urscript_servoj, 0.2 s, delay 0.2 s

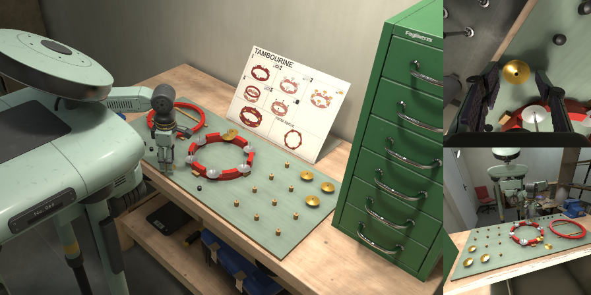R joints -97 103 67 141 64 94 7, 481 107 38, 0 0 -100, 81 58 0, 54. Torso joints 590. Base. Camera -160 -754 929, 57 55 -62, 70 -71 1
servoj([-1.6955, 1.7979, 1.1621, 2.4591, 1.1153, 1.6402, 0.1205])
rq_move(141)
set_torso([0.590])
set_base([0.000, 0.000, 0.0000])

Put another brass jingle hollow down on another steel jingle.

servoj([-1.6699, 1.7408, 1.1353, 2.4550, 1.1271, 1.7014, 0.4012])
set_base([0.000, 0.000, -0.0001])
